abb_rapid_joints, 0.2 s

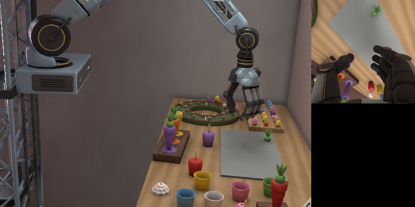R joints -20 47 -24 95 26 44 34, 770 31 151, -1 0 -100, 63 -78 0, 53, tips 0 -39 176, 30 37 178, 0 37 178, -30 36 178. Torso joints 583. Base. Camera 416 -1494 636, 2 96 -29, 100 -1 3
MoveAbsJ [-19.5,47.1,-24.4,94.9,25.6,44.2,34.1], vmax, fine, tool0;
g_MoveTo 52.6;
Set_thumb [0.0,-38.7,175.7];
Set_index [30.3,36.6,178.0];
Set_middle [0.0,37.2,178.2];
Set_ring [-30.3,36.3,177.9];
Set_torso [582.8];
Set_base [0.0,0.0,0.0];

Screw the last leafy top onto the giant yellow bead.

MoveAbsJ [-15.8,52.8,-18.3,84.2,20.4,46.5,19.0], vmax, fine, tool0;
g_MoveTo 53.1;
Set_thumb [0.0,-39.1,175.7];
Set_index [30.3,36.8,178.0];
Set_middle [0.0,36.9,178.2];
Set_ring [-30.3,37.3,177.6];
